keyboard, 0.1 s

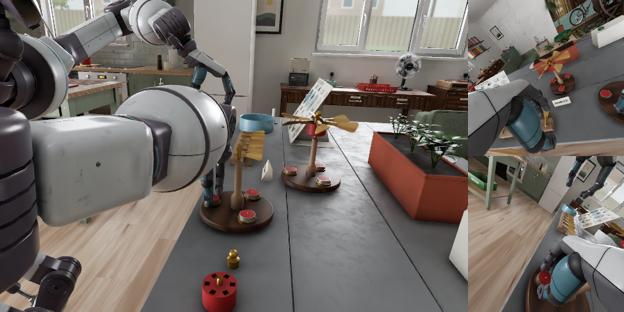R -45 361 699, 1 100 1, 12 -1 99, 30, tips 21 32 153, 33 83 154, 9 81 154. L -63 172 949, 0 100 0, -98 0 -20, 52, tips 21 -21 153, 34 -94 155, 9 -94 155. Base. Camera 406, 1 34 94, 100 -3 0

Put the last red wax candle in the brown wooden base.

R> r1 s1 x15 thumb 0 -6 1 index 1 2 0 middle 0 3 0
